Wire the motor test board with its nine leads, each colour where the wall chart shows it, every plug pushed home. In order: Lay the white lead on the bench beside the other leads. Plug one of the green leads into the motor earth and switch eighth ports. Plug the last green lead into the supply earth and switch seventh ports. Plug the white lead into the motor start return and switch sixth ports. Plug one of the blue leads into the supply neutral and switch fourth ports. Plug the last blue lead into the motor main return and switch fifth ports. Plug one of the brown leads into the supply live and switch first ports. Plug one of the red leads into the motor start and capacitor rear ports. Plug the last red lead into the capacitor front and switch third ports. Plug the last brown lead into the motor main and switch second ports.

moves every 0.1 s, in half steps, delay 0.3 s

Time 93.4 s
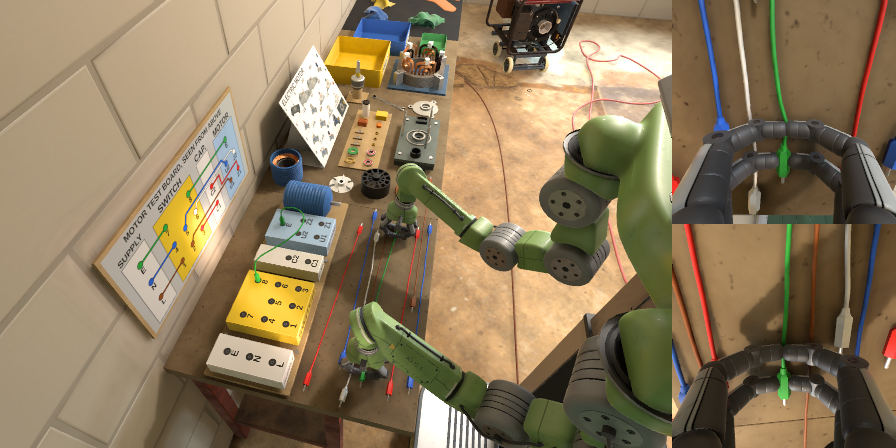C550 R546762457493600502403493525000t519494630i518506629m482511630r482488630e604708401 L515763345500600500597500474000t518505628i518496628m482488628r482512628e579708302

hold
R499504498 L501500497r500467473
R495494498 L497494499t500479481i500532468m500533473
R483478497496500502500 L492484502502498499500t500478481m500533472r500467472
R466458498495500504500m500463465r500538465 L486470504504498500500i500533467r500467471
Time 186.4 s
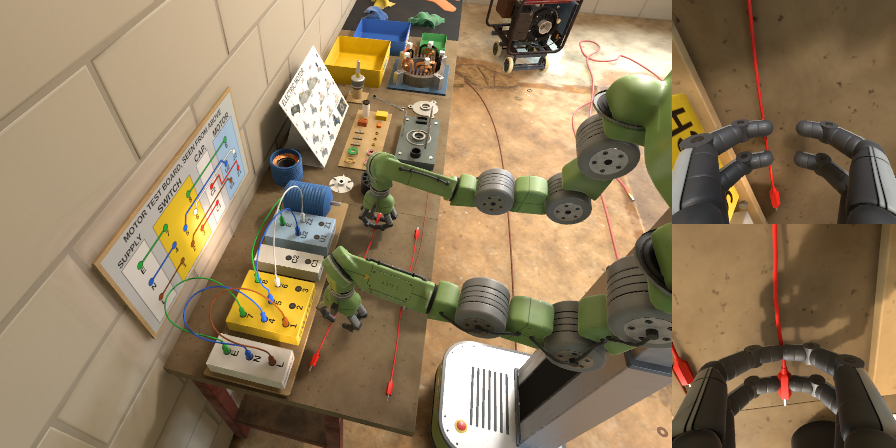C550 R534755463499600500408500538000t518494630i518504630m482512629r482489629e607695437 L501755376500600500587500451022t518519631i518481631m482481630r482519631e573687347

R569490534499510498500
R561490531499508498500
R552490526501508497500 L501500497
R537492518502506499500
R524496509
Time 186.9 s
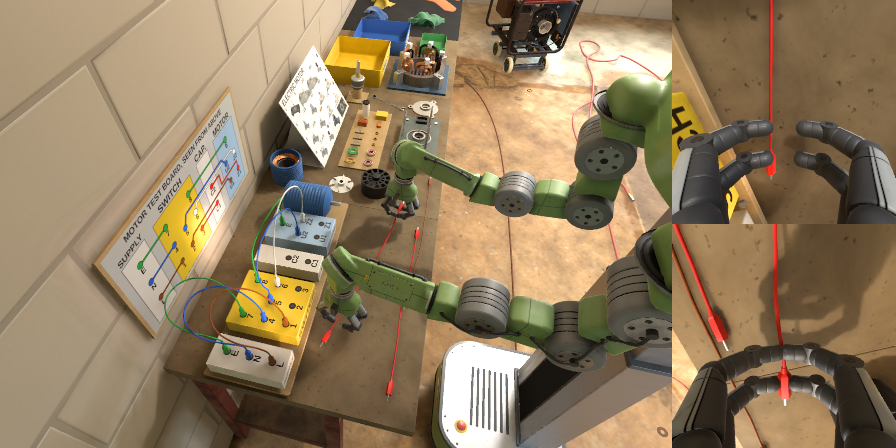C550 R552753473499600500411500546000t518494630i518504630m482512629r482489629e620696436 L501754376500600500587500451022t518519631i518481631m482481630r482519631e573687347

R511498504
R504498500
R502498499499502498500
hold
R502498499500500500500
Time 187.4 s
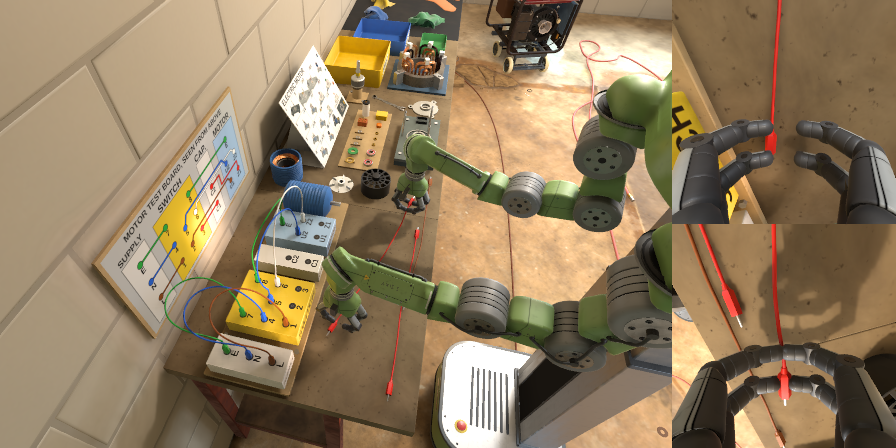C550 R557752476500600500413500549000t518494630i518504630m482512629r482489629e624696436 L501755376500600500587500451022t518519631i518481631m482481630r482519631e573687346

hold
L498498501502502499500
L494502505502504499500
R501500497 L488512508500508500500
L486522509500510500500
L490528507500510500500
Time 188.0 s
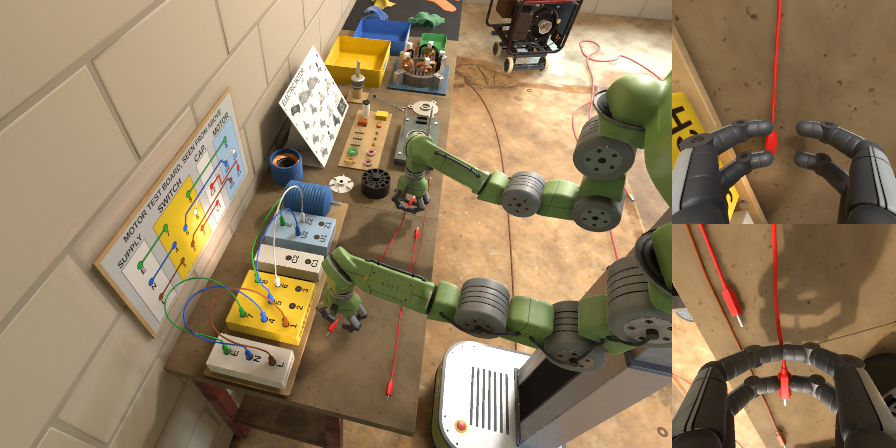C550 R558752476500600500413500549000t518494630i518504630m482512629r482489629e624696436 L500755376500600501587500450022t518519631i518481631m482481630r482519631e572686347

L497532504500508500500
L502526499
L504514498
hold
L504504498t500499500
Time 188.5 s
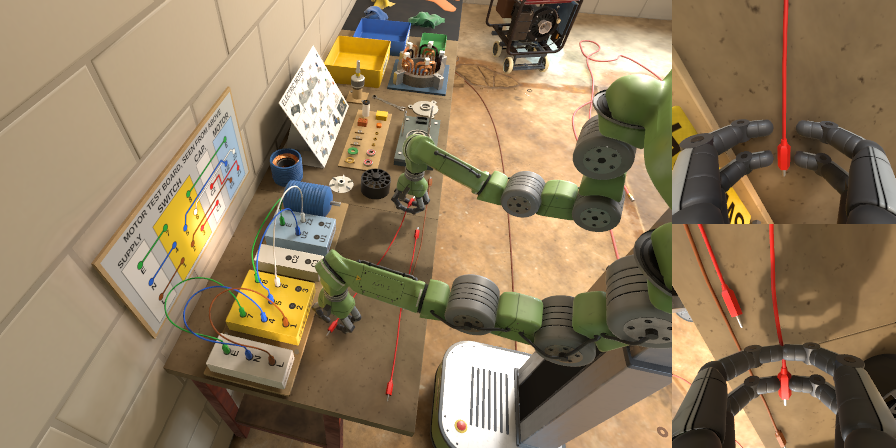C550 R557752476500600500413500549000t518494630i518504630m482512629r482489629e624696436 L498762378501600500583499444022t518519631i518481631m482481630r482519631e568688349

hold
Lt500498500i500503500m500503500r500497500
Lt500496500i500505500m500505500r500495500
Lt500496500
Lt500496500i500505500m500504500r500496500
Li500505500m500502500r500498500
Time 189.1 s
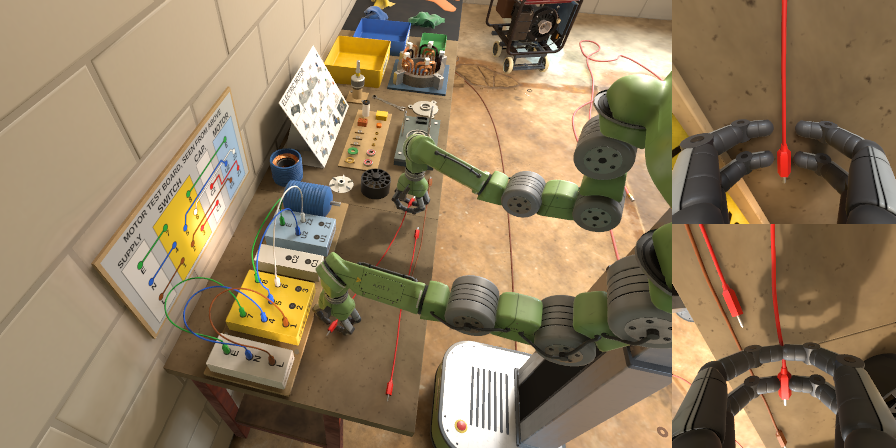C550 R558752476500600500413500549000t518494630i518504630m482512629r482489629e624696436 L498763378500600500583500444019t518517630i518483630m482483630r482517630e568688349

Lt500497500i500505500m500499500r500501500
Lt500497500i500505500
Lt500496500i500505500
Li500504501
Lt500497501i500504501
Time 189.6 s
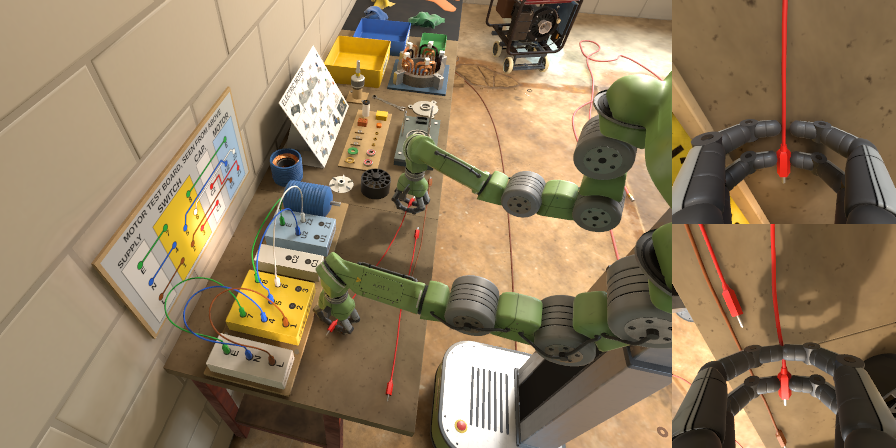C550 R558752476500600500413500549000t518494630i518504630m482512629r482489629e624696436 L497763378500600500583500444006t518512630i518490630m482486630r482515630e568688349

Lt500496500i500505500
Li500506500
Lt500500499i500502499
Lt500490493i500516489m500515492r500485492
Lt500481484i500528475m500528480r500472480
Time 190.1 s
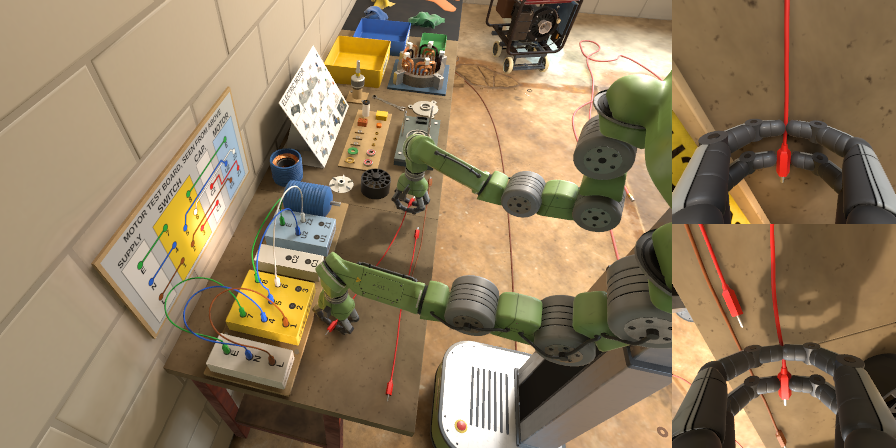C550 R558752476500600500413500549000t518494630i518504630m482512629r482489629e624696436 L497762378500600501583500444000t518509631i518493631m482485630r482515630e568688349

Lt500475478i500534464m500533470r500467470
Lt500478482i500531470m500530476r500470476
Lm500530477
Lt500480483i500530471m500531476r500469476
Li500531470m500531475r500469475
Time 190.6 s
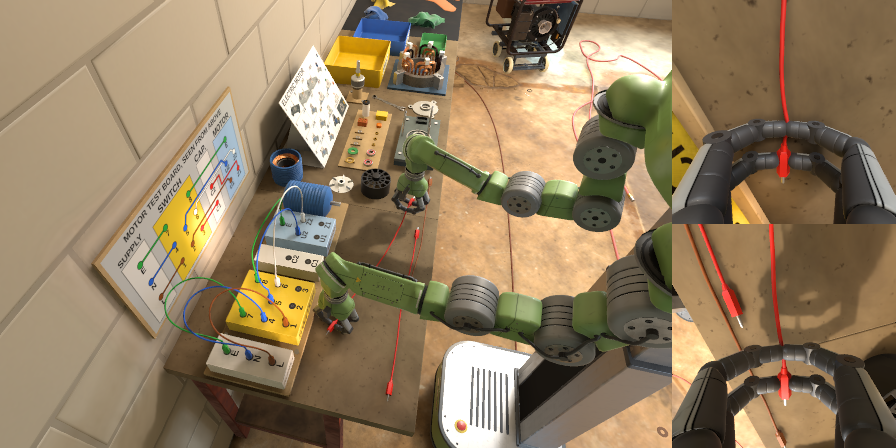C550 R558752476500600500413500549000t518494630i518504630m482512629r482489629e624696436 L497763378500600500583500444000t518506629i518497629m482488628r482512628e568688349

Lt500479482i500532469m500532474r500468474
Li500532468
Lt500478481m500532473r500467473
R499492498 L504498498
R496486500 L504492498
R489478501500500504500e492498506 L502480499504498498500m500533472
R485472500496500511500e494500505 L498470501505492497500r500467472
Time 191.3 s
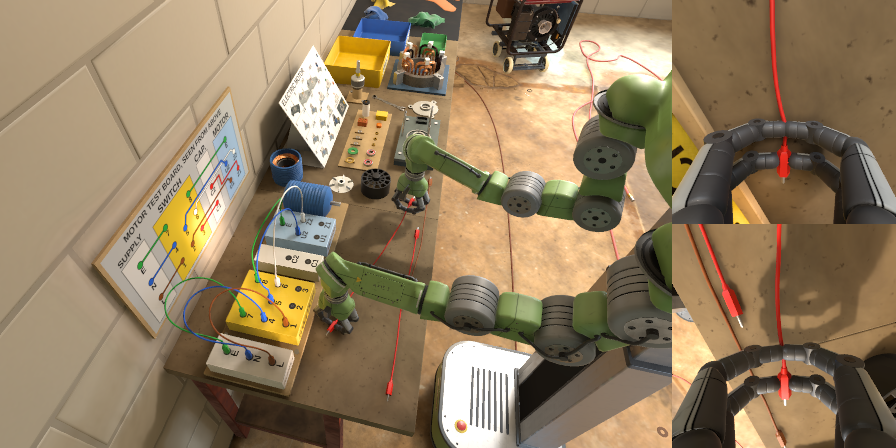C550 R557751476500600500413500549000t518494630i518504630m482512629r482489629e623696436 L498763378500600500583500444000t518505629i518496629m482488628r482512628e568688349

R485472500490502520500e498498505 L498470501513482494500e489494492
R485474500486504531500 L496470502520472491500e486494484
R487476501481508540500 L494474501526464490500e489492476
R488476503475512545500 L489470501532458492500i500533467e494492472
R480472505473516546500 L490470502532456494500
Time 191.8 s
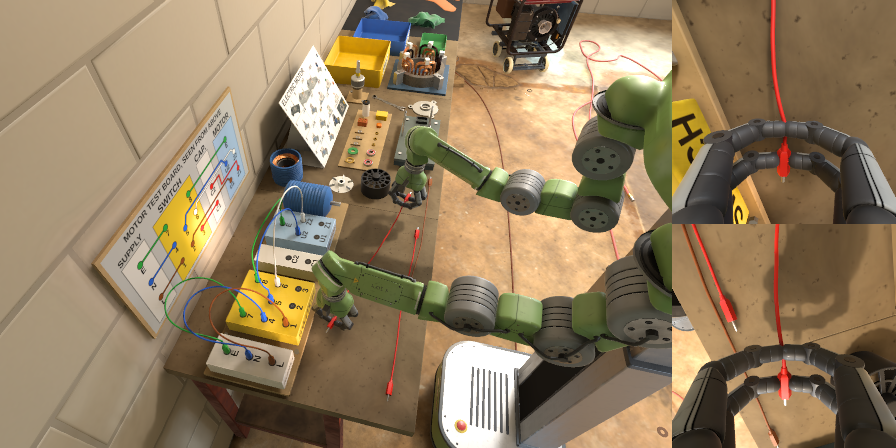C550 R553745476486599494414491551000t518494630i518504630m482512629r482489629e625696437 L497756379504599510589501455000t518505629i518496629m482489629r482512629e567686346

R472468506473518546500 L486460502534456497500
R458464509472522544500 L479450503535456499500
R445460510471526542500 L472442506535456504500
R438460509472528539500 L465440510534458506500
R436466505473528537500 L463444511533460509500
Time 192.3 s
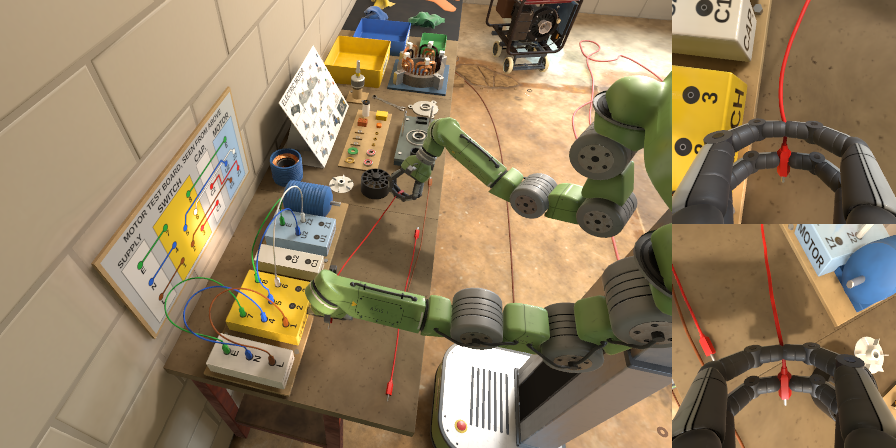C550 R544737477444580477432472568000t518494630i518504630m482512629r482489629e632699437 L492746381498591540600504495000t518505629i518496629m482489629r482512629e569685338

R441472501477528535500 L464452512532464512500
R448478498479528532500 L467462515530466512500
R455484492482528528500 L472468515529470515500
R460488490483528525500 L475474514527474516500
R466492485485526525500 L479480516527478516500
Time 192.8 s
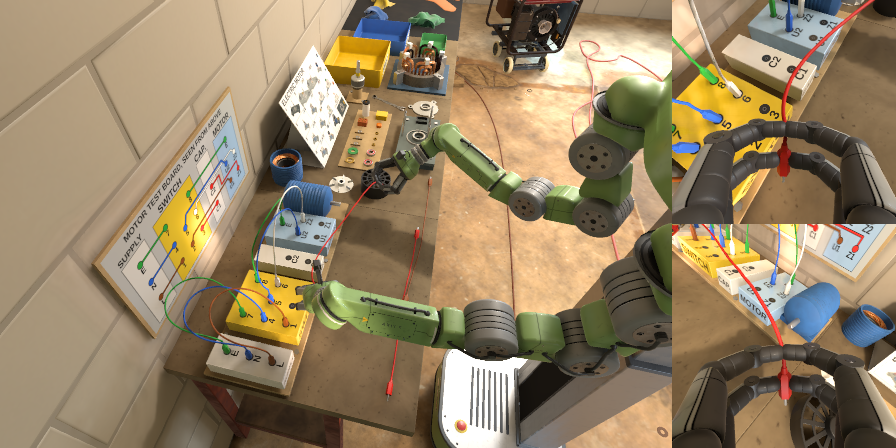C550 R526727479416551480463473589000t518494630i518504630m482512629r482489629e633703437 L481732385472575561594507533000t519505629i518496629m482489629r482512629e575688334

R470494483487524524500 L482486519525480515500
R474496481488524521500 L487490519525482515500
R476496482490522520500 L490492520525484515500
R479498479491522518500 L492494521523486516500
R478498477491520518500 L493496523520488515500
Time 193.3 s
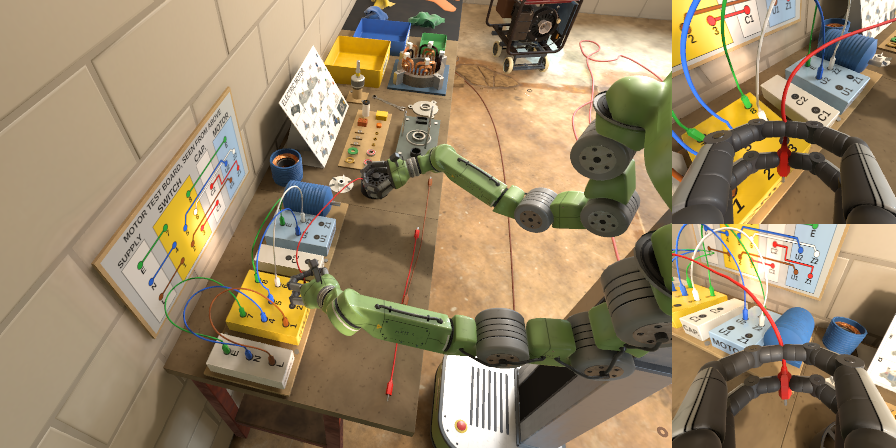C550 R515724476404527498493482598000t518494630i518504630m482512629r482489629e636708431 L474726391448551569583508556000t519505629i518496629m482489629r482512629e582696334

R479500474492520517500 L494498525522488514500
R478500473492520517500 L496500529521490512500
R478502471492518515500 L496502533519492513500
R477500469493516514500 L495500536519492513500
R473502466495516513500 L494506538518494511500
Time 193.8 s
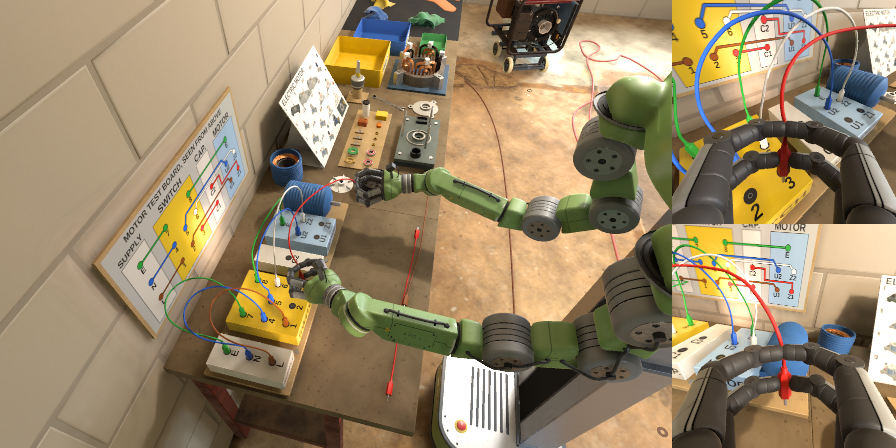C550 R510724471402514513512490599000t518494630i518504630m482512629r482489629e639711426 L472725398437532571576506565000t519505629i518496629m482489629r482512629e587703335

R472504463496516511500 L491506542517494512500
R469504462496512511500 L489508543517494512500
R470506463498510510500 L488508541516496510500
R467508467497508508500 L485508538512498507500
R464508470498506505500 L484508536510498507500
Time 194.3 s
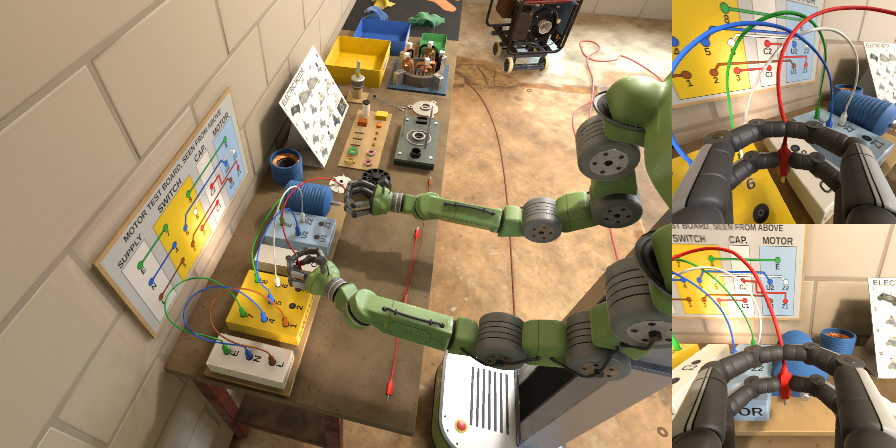C550 R501725462404504527526497596000t518494630i518504630m482512629r482489629e636710425 L469726409430513570571503570000t519505629i518496629m482489629r482512629e585709339

R462508476499504503500 L485508534509498505500
R462510480498504501500 L484508532507498506500
R461510487 L482508528504500505500
R462510494500500500500 L483508525503500501500
R469508499 L486506518
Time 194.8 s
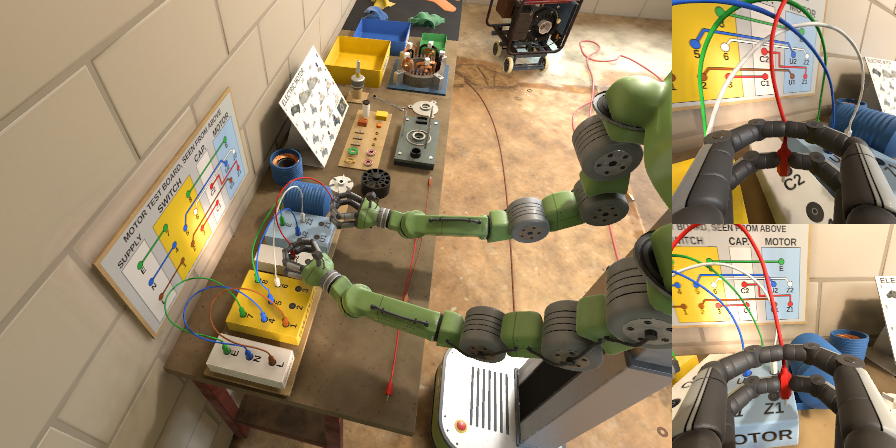C550 R491728455405500532532500595000t518494630i518504630m482512629r482489629e625709425 L464729419428502569569500572000t519505629i518496629m482489629r482512629e579712345

R480506500 L493502510
R492502502
hold
L504498498
hold
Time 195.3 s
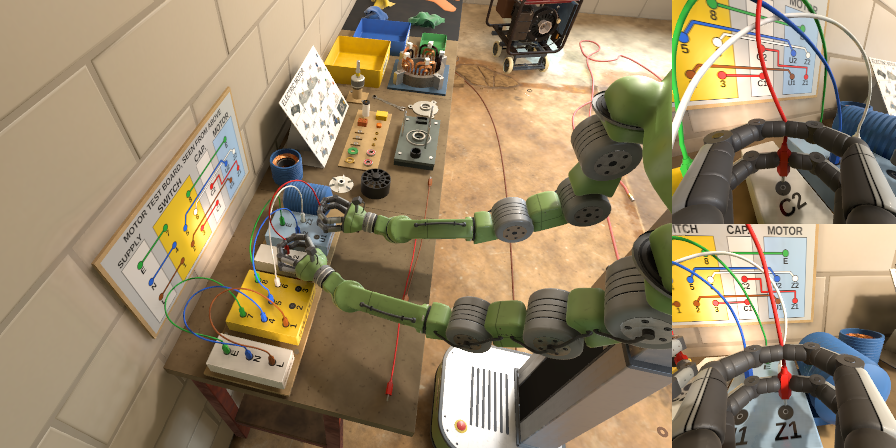C550 R483730455405500532532500595000t518494630i518504630m482512629r482489629e617710426 L460731423428501569569499572000t519505629i518496629m482489629r482512629e574709349

hold
hold
L502496499501500502500
hold
R502496499
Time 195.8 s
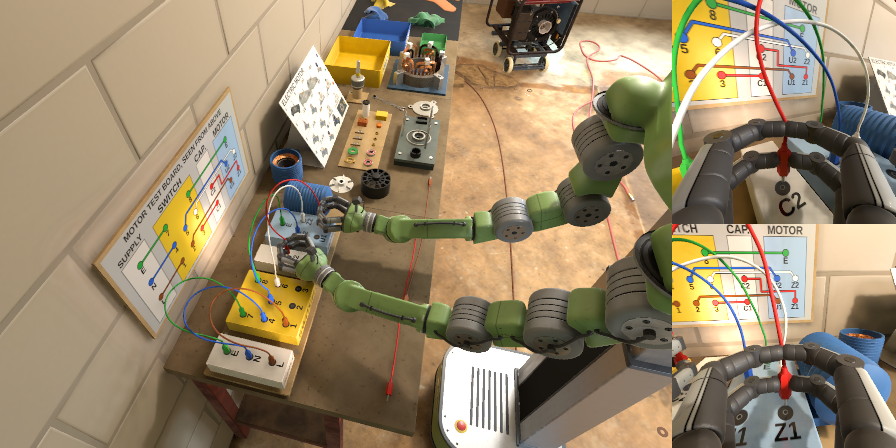C550 R483730455405500532532500595000t518494630i518504630m482512629r482489629e617710426 L460731423428501569569499572000t519505629i518496629m482489629r482512629e573709349

hold
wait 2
R504498498 L503498496
R506498499 L505498496
R506502499499500498500 L505502496
R504508498 L505506496
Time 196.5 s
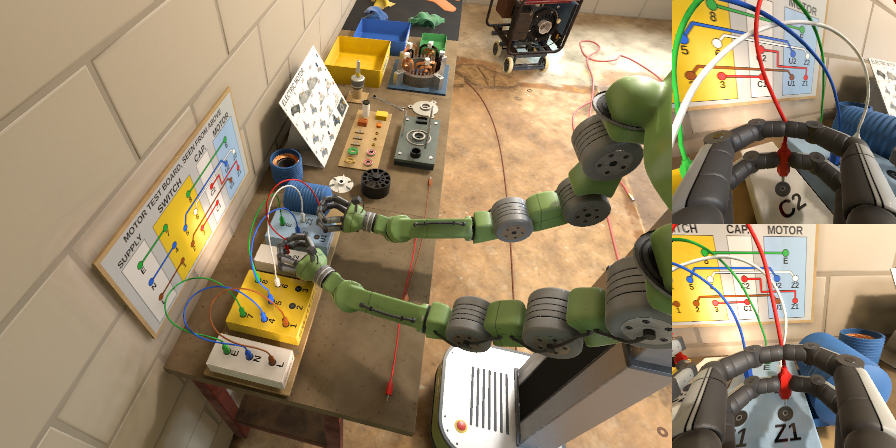C550 R483730455405500532532500595000t518494630i518504630m482512629r482489629e617710426 L460731423428500569569500572000t519505629i518496629m482489629r482512629e573709349

R504514498499500498500 L505512497
R502514499498500496500 L504514498
R502514499 L502512499
R502512499 L504512498
R504514498 L504510498499500498500r500466471
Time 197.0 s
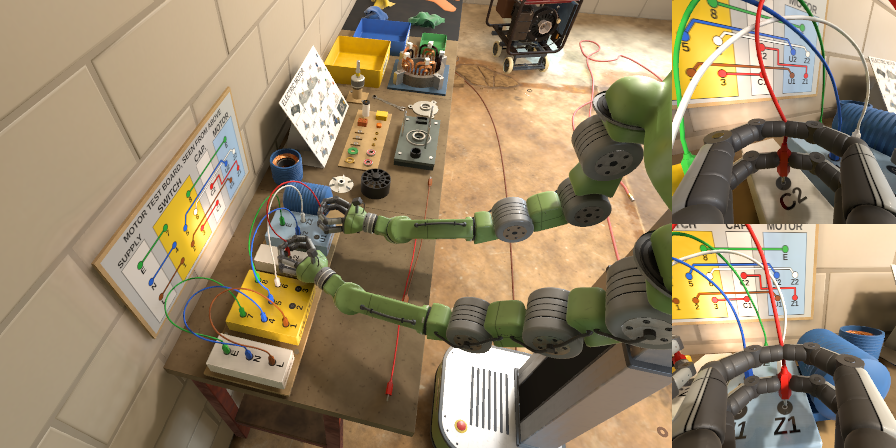C550 R484733455405502532532500595000t518494630i518504630m482512629r482489629e617710426 L461733423428500569569500572000t519505629i518496629m482489629r482512629e573709349

R504512498m500466469r500534469 L504510498
Lt500477480m500533471
hold
hold
R504510498 L503510496m500533470
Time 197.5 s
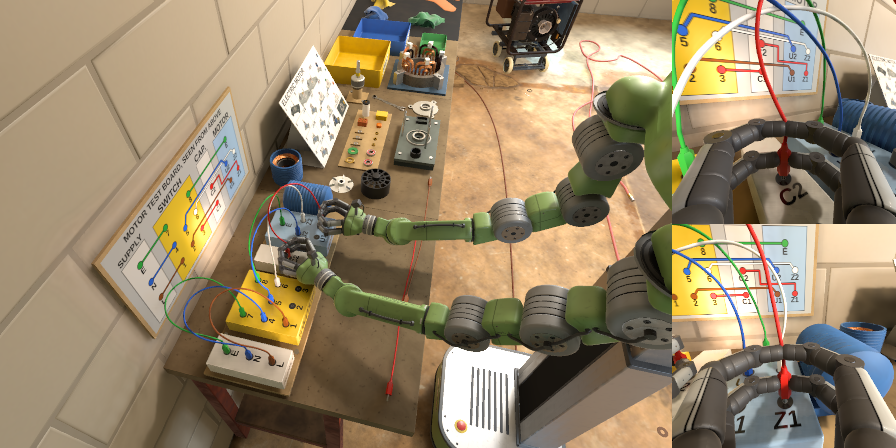C550 R483734455405502532532500595000t518494630i518504630m482512630r482489630e616711426 L461734423428500569569500572000t519505629i518496629m482489629r482512629e572709349

R506514499 L505512496
R506520499 L505516496r500466470
R508526498 L505520497
R508526498 L507528497
R510534498 L509534496e488488503
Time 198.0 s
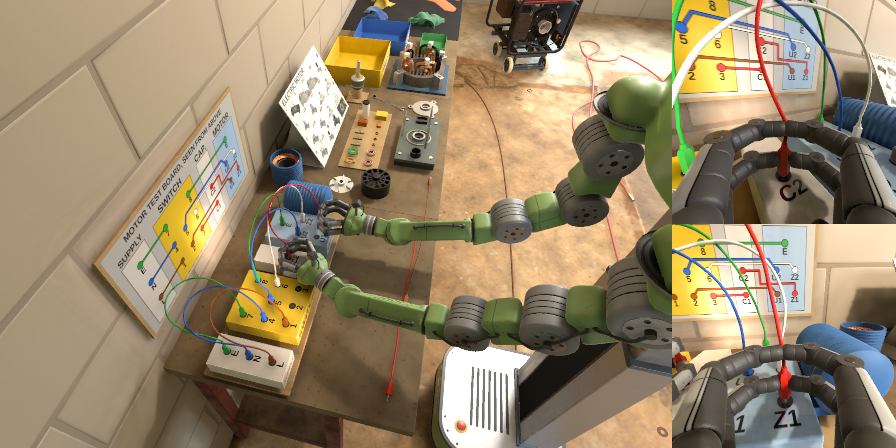C550 R484735455405502532532500595000t518494630i518504630m482512630r482488630e616712426 L460735423428500569569499572000t519505629i518496629m482489629r482512629e572708349

R510540498 L508540494
R508544498r500534468 L508544494
R510548498 L508548494
R510540498t500524479r500535467 L508542494r500466469
Rm500466467
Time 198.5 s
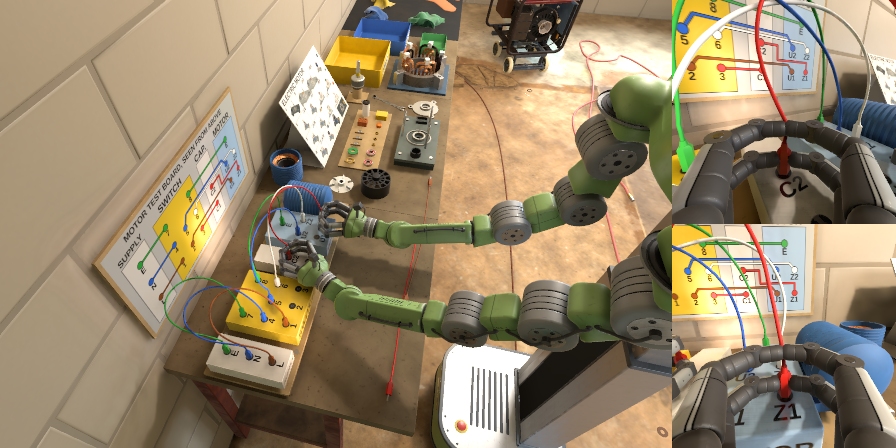C550 R484737455405501533533500595000t518494630i518504630m482512630r482488631e616714426 L461737423428498570570500572000t519505629i518496629m482488630r482512630e569705351

Li500534466
hold
hold
R506526499t500521481i500468468m500468471r500533470 L507530497t499479482i500531470m500531472r500469472
R504514500t500509491i500483485m500480485r500520485 L505516497t499491492i500516487m500519486r500481486
R504506500t500493500i500505497m500499497r500501497 L504508498t500507500i500494499m500501498r500499498
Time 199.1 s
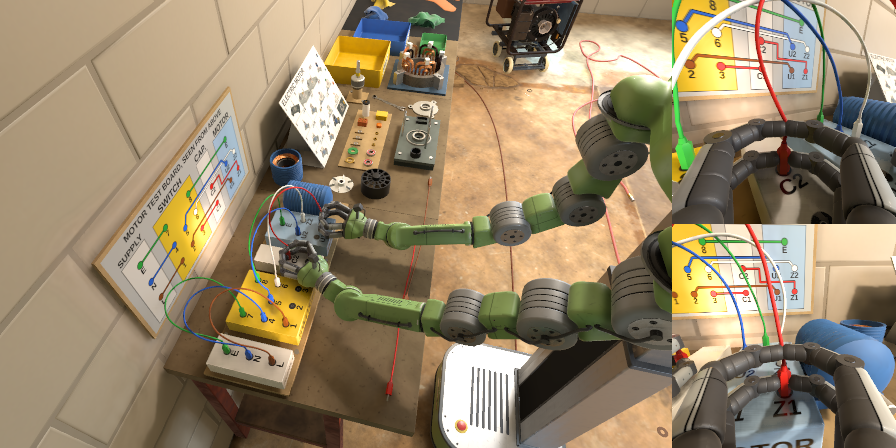C550 R484737455405500533533500595000t518494630i518504631m482512631r482488631e616714426 L461737423428498570570500572000t519505629i518496629m482488630r482512630e568704351

R504500498t500489501i500514500m500507500r500493500 L504502498t500512501i500485501m500493500r500507500
R504500498t500488501i500515500m500508500r500493500 L505500497t500513502i500484501m500492501r500508501
Rt500493501i500511502m500508501r500493501 Lt500508501m500492501
R510494498t500498500i500504501m500503501r500497501 L510492493t500502501i500496501m500497501r500503501
R515492495r500499500 L518492487t500499500r500500501
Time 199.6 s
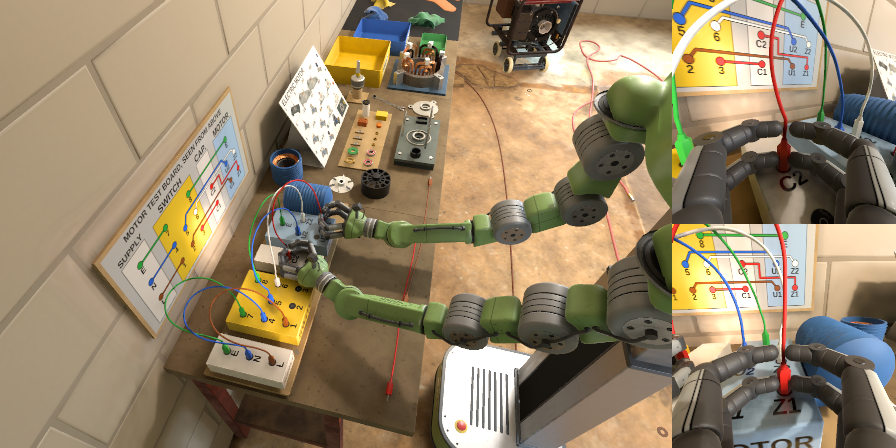C550 R484738455405503532532500595020t518481631i518517630m482518630r482482630e617712426 L461738423428501569569499572020t518519631i518483630m482482630r482518630e571708350

R521492493t500501500i500499500m500499500r500501500 L523490478i500501500m500501500r500499500
R525494493502498499500 L527490472498502501500
R525494493504494498500 L527492472496502500500
R525494493503492496500 L525492473495502498500
R523494493502490495500 L526492475492504497500
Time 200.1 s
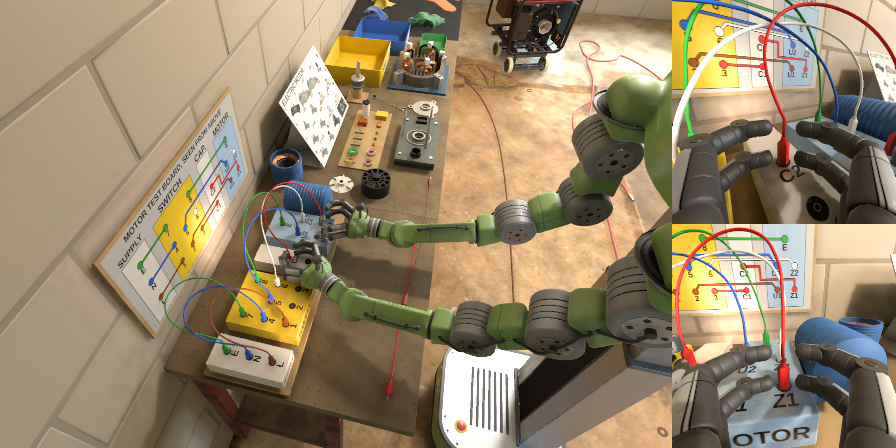C550 R488736454405503532532499595021t518481631i518519631m482519631r482481631e621712425 L465736419428501570570500572022t518519631i518481631m482481631r482519631e578713346

R523494493502486495500 L526492475490506498500
R524494495504482494500 L525492473488508499500e520506482
R526494494507480492500 L525492473488508497500e518504483
R526494494507480492500 L524494471484508494500e517498483
R528494494507478490500 L524494471482510495500e515494484
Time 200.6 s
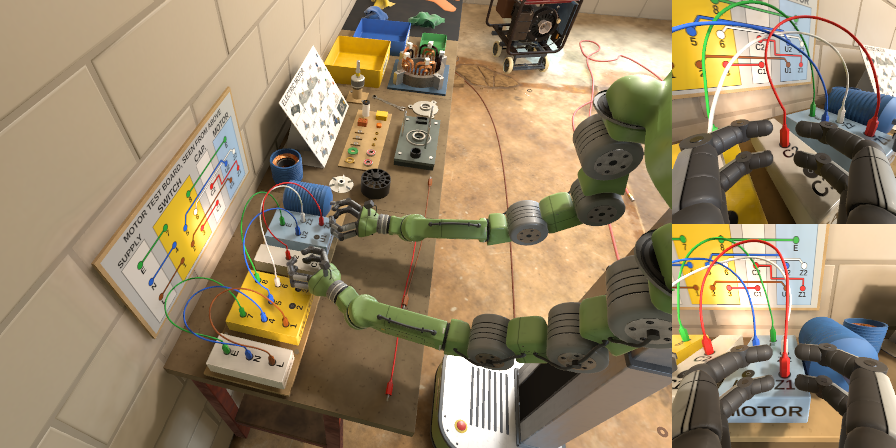C550 R494735452402508521520496598021t518482631i518519631m482519631r482482631e630714425 L471735412432509573573505568022t518519631i518481631m482481630r482519631e586715340

R528494494508476489500 L526494470482510495500e513496485
R529492495508476489500 L528494469482510495500
R529494495508476489500 L527496468482510495500
R531494495510474489500 L526496466481510493500
R531494496510474489500 L526496466480512494500
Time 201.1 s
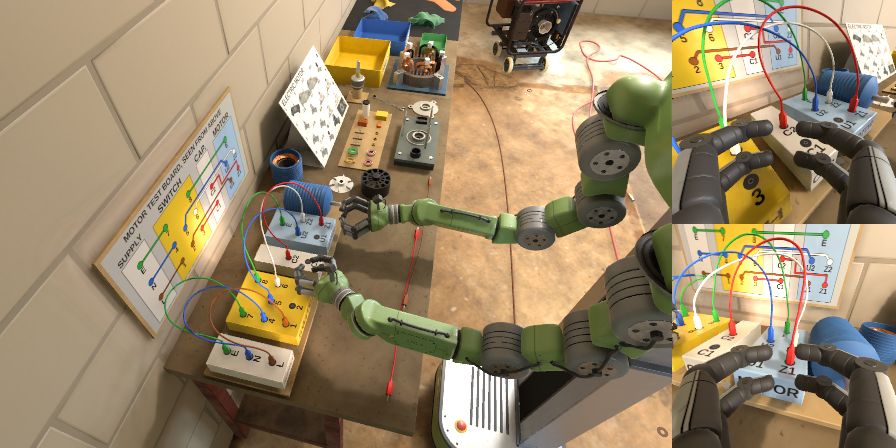C550 R501734450401516501499487599021t518482631i518518631m482519631r482482631e637719425 L478734404439524575579512560022t518519631i518481631m482481630r482519631e591715335

R531496496510474489500 L528496465480512494500
R531498496512474488500 L530498464480512494500
R534498497515474489500 L529500462480512494500
R537500498515472489500 L528500461478512495500
R537500498514472487500 L531500461477512493500
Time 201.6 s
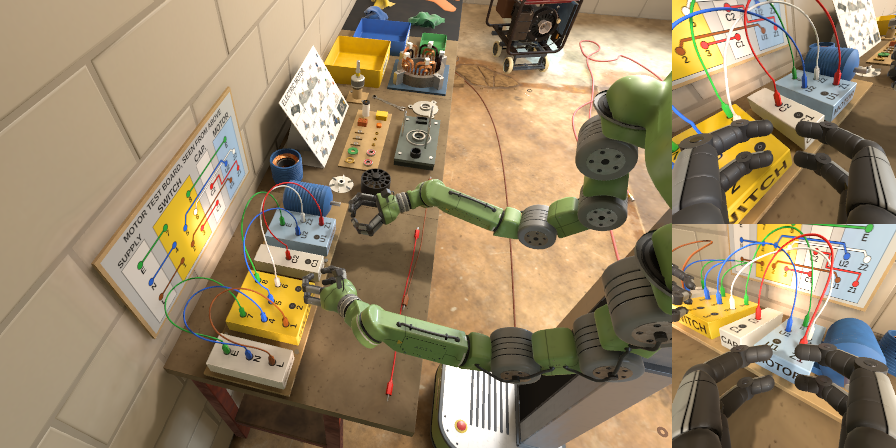C550 R510733448406528480473479594021t518482631i518518631m482519631r482482631e638718427 L486734394448541575585518549022t518519631i518481631m482481630r482519631e594713332

R539500497516472486500 L532502459476512491500
R540502497517470485500 L533504456476514491500
R540506497521470484500 L535506453474514492500
R543508498524470485500 L537506452472516493500
R547510498525468482500 L538508449472516491500
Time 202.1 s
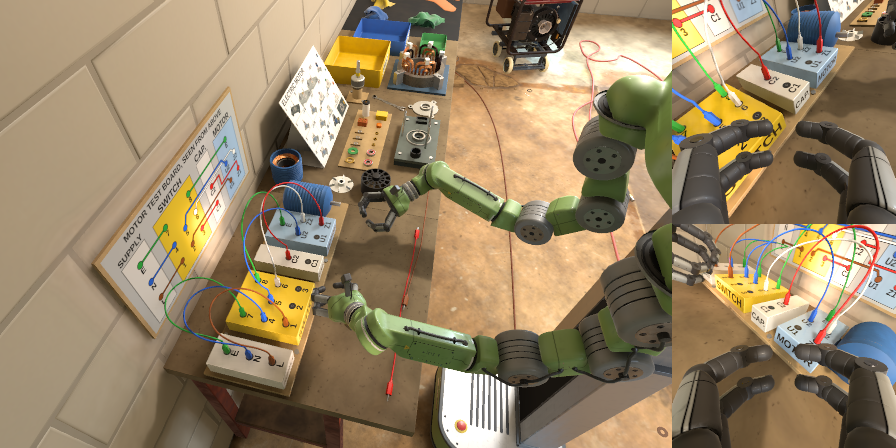C550 R520734447418543462447471580021t518482631i518518631m482519631r482482631e636716429 L494735382460560569591521535022t518519631i518481631m482481630r482519631e595710330

R549512497526468481500 L541510446469516490500
R551516496530468479500 L544514442466518489500
R555520494536468477500 L546516439466520489500
R554524493538472473500 L548520438464520490500
R554526493539476471500 L550524437464520488500
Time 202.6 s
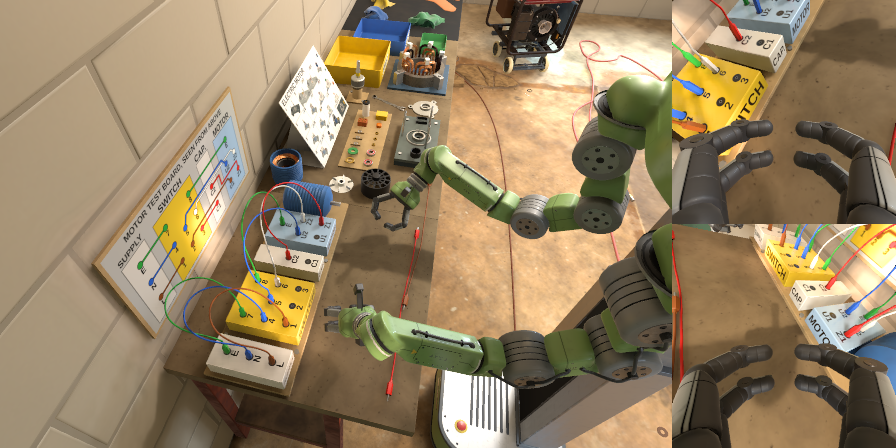C550 R534738446440565454422465553021t518482631i518518631m482519631r482482631e634713431 L505739367474580554597521515022t518519631i518481631m482481630r482519631e596707328

R555528494540480468500 L553526438464520488500
R552530493540486468500 L554528440464520488500
R549532492539496464500 L554530442464520488500
R548530493537502461500 L554534446464520488500
R543528493531506463500 L552532456466518489500
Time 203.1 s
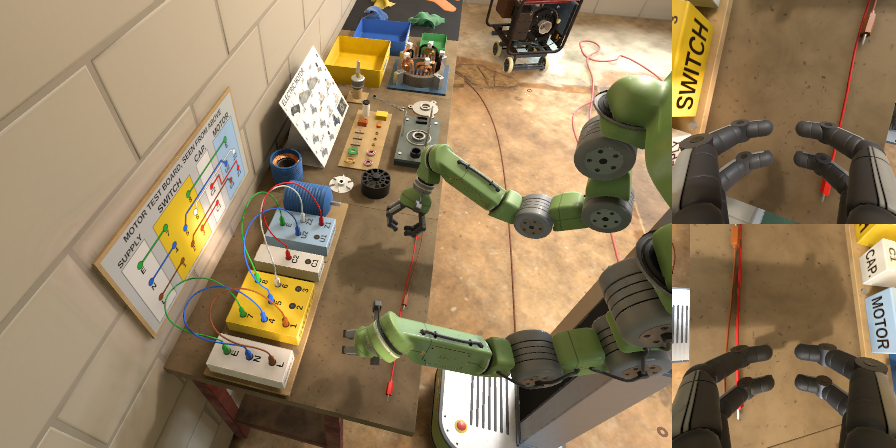C550 R549747445470592474406475523021t518482631i518518631m482519631r482482631e635710428 L518746349490596528599513491022t518519631i518481631m482481630r482519631e600705327

R535524495524510471500 L547528467472516491500
R524516495515508480500 L533520480482510495500
R514508496506506489500 L519512493492506497500
L508504498496502497500
R502500499
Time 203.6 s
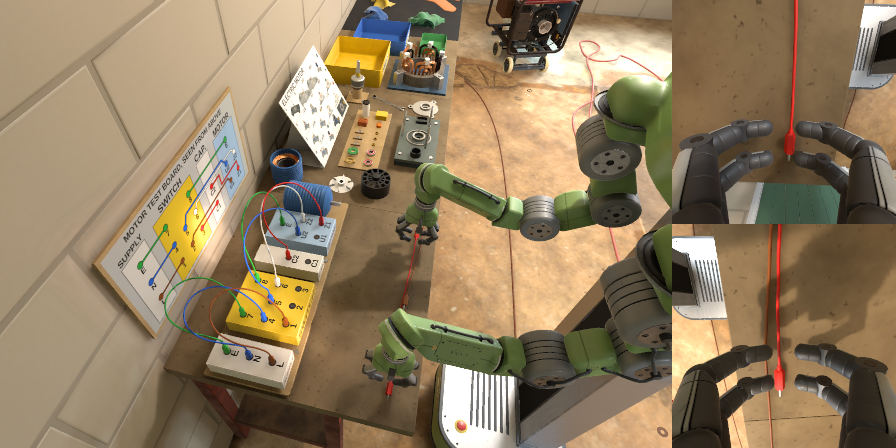C550 R560754445498600499403498525021t518482631i518518631m482519631r482482631e634708425 L531753337499600502597501475022t518519631i518481631m482481630r482519631e606707328

hold
hold
hold
R504500505501500497500 L503504501
R504502509500500496500 L503508501
R503510516499500494500 L501516502499500503500
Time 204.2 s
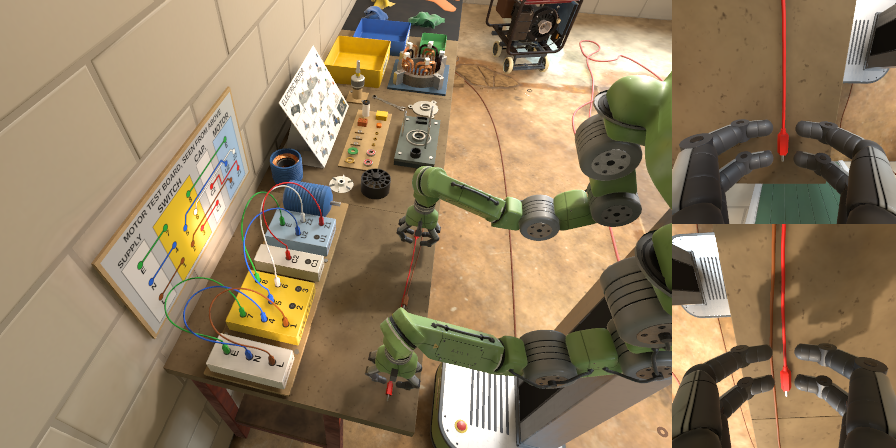C550 R561754444500600500404500526021t518482631i518518631m482519631r482482631e634708425 L532754336501600500597499474022t518519631i518481631m482481630r482519631e606707328

R503520521498500492500 L499526503
R503528516499500494500 L501530502
R503532507498498496500e496504502 L503526501e502518499
R504524503498498496500 L503520501
R503514501 L502512499
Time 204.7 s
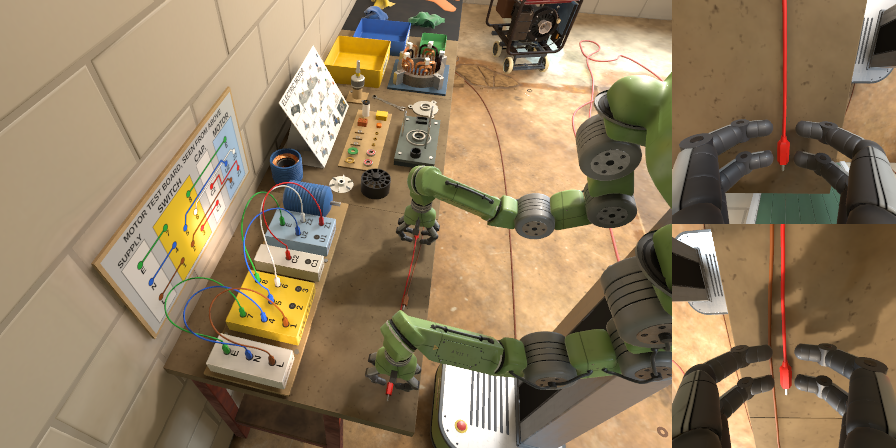C550 R561759448506600499404506526021t518482631i518518631m482519631r482482631e631708427 L532760337500600500597500474022t518519631i518481631m482481630r482519631e607710328

L502504499
Re502516499
hold
Rt500502500i500497500m500497500r500502500 Lt500498500i500503500m500503500r500498500
Rt500504500i500495500m500495500r500505500 Lt500496500i500505500m500505500r500495500
